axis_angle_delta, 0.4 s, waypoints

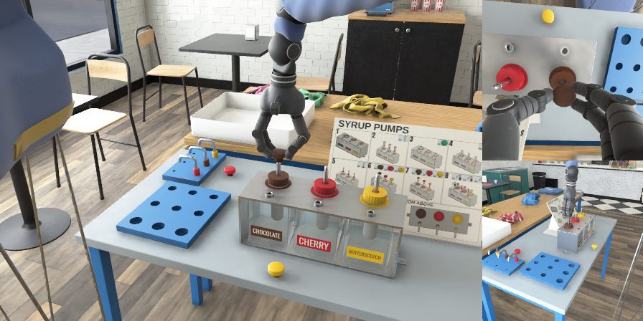R 543 -484 245, 1 3 -100, 14 99 3, 27, tips 0 -25 176, 15 25 177, -15 24 178. Base. Camera -485 -648 727, 87 23 -44, 24 -97 -2

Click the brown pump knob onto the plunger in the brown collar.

position: -0.1 -0.1 -1.3; gripper: 1.2; thumb: 0.0 3.1 -1.4; index: 0.0 -2.4 -0.9; middle: 0.0 -2.4 -0.9
base: 0.0 0.0 0.0
